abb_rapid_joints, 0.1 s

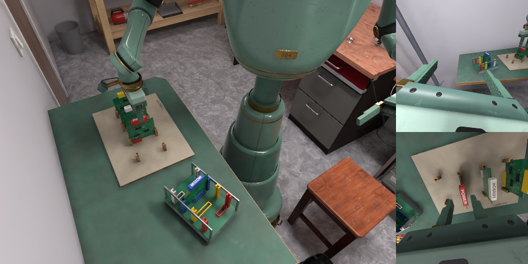R joints -30 37 12 109 69 -99 -92, 208 -442 152, 1 0 -100, -82 -57 0, 40. L joints -24 19 15 113 120 -68 95, 341 229 322, 61 -78 -15, -76 -53 -37, 110. Torso joints 624. Base. Camera 820 -164 810, -64 -8 -76, -12 99 0
T_ROB_R: MoveAbsJ [-29.9,37.4,12.3,109.4,68.9,-98.8,-92.2], vmax, fine, tool0;
T_ROB_R: g_MoveTo 40.2;
T_ROB_L: MoveAbsJ [-24.1,19.3,14.9,113.2,120.2,-68.1,95.3], vmax, fine, tool0;
T_ROB_L: g_MoveTo 110.0;
Set_torso [624.0];
Set_base [0.0,0.0,0.0];

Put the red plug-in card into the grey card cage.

T_ROB_R: MoveAbsJ [-28.8,36.2,10.8,105.9,66.2,-95.5,-95.0], vmax, fine, tool0;
